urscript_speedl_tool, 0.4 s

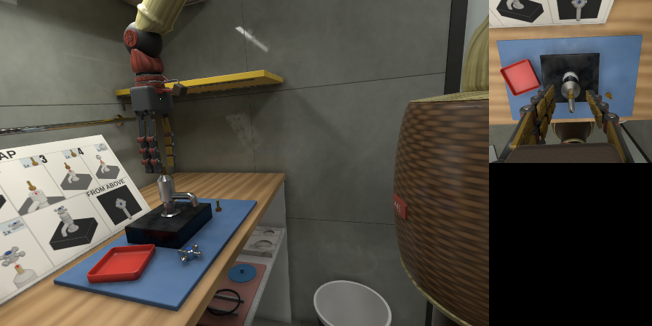R -215 114 612, 0 100 0, 32 0 95, 57. Base. Camera 1131, -2 21 98, 100 9 0

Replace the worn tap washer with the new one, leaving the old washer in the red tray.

speedl(in_tool([0.002, 0.001, 0.080, 0.00, -0.01, 0.00]), a=5)
rq_move(193)
set_base([0.000, 0.000, 0.000])
